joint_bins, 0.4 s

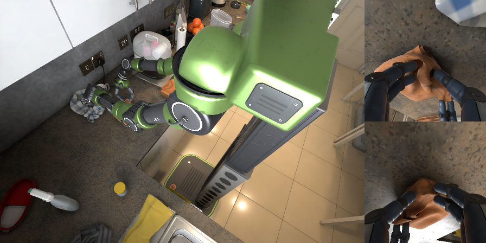R joints -13 38 37 38 -54 139, 645 -3 963, -25 17 -95, -72 -69 7, 28, tips 0 -24 146, 12 22 147, -12 21 147. L joints -4 33 45 37 -61 137, 646 94 964, -25 -17 -95, 75 -66 -8, 27, tips 0 23 146, 12 -22 147, -12 -22 147. Torso joints 838. Base. Camera 3 482 1903, 23 -49 -84, -84 -54 9

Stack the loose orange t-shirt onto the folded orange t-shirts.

127 116 148 124 152 129 54 128 129 128 128 128 128 128 128 128 128 121 140 130 152 123 52 128 128 128 128 128 128 128 128 128 128 128 128 128
